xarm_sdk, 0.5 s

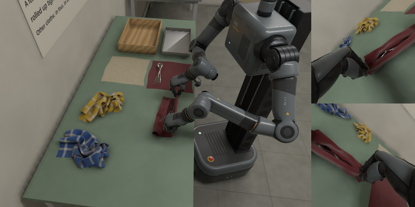R 423 10 72, 0 1 -100, 92 -39 0, 0, tips 16 37 124, 24 50 125, 6 48 125, -14 42 56. L 506 237 74, 0 0 -100, -93 38 0, 0, tips 16 -38 125, 24 -51 125, 6 -46 124, -14 -43 56. Base. Camera 729 864 963, -15 -66 -73, -98 21 1
right.set_servo_cartesian([422.7, 10.1, 72.3, 180.0, -0.4, 67.2])
right.set_gripper_position(0)
right.move_thumb(16.4, 37.1, 124.5)
right.move_index(23.7, 49.8, 124.7)
right.move_middle(5.6, 48.1, 125.4)
right.move_ring(-13.5, 42.4, 56.3)
left.set_servo_cartesian([506.0, 237.4, 73.7, -179.8, 0.0, -112.2])
left.set_gripper_position(0)
left.move_thumb(16.3, -38.0, 124.8)
left.move_index(23.8, -51.0, 125.1)
left.move_middle(5.6, -46.2, 123.8)
left.move_ring(-13.6, -42.8, 56.2)
base.move(0.0, 0.0, 0.0)

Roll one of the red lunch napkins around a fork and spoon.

right.set_servo_cartesian([437.3, 3.2, 85.2, 179.9, -0.3, 67.7])
right.move_thumb(20.4, 67.0, 111.5)
right.move_index(22.7, 35.3, 118.9)
right.move_middle(5.6, 34.4, 117.3)
right.move_ring(-13.4, 42.1, 56.9)
left.set_servo_cartesian([519.4, 232.9, 85.1, -179.8, 0.1, -112.2])
left.move_thumb(20.6, -69.0, 110.9)
left.move_index(22.9, -34.8, 118.3)
left.move_middle(5.6, -35.3, 116.6)
left.move_ring(-13.5, -42.8, 56.1)
